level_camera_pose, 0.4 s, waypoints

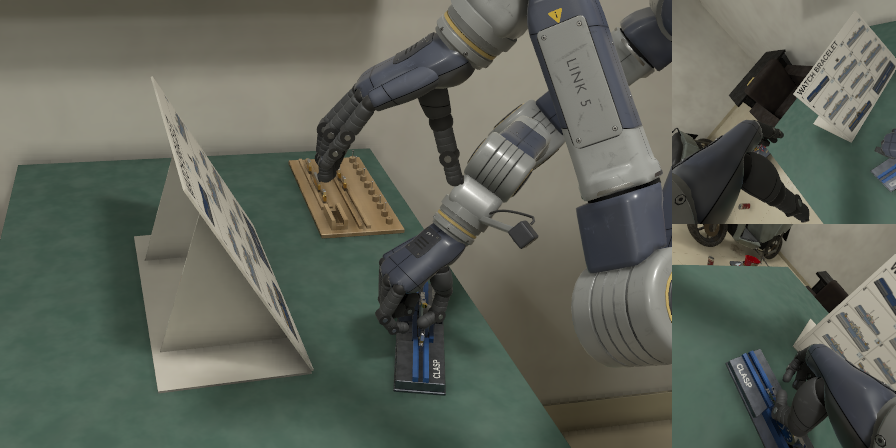R 118 636 999, -1 100 3, -91 0 -42, 5, tips 18 32 107, 18 61 108, 6 43 74, -10 40 66, -21 39 60. L 65 334 810, 0 100 0, 99 0 -16, 96, tips 15 12 123, 21 -106 124, 4 -106 125, -13 -107 122, -28 -104 102. Base. Camera 676, 1 44 90, 100 -3 0
R529659500499600503409500458005t500500500i500500500m500500500r500500500l500500500 L516584453500600500599500484096t500500500i500500500m500500500r500500500l500500500 B500500500

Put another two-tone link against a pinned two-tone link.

R530648500499600503409500458004t500501499l500501499
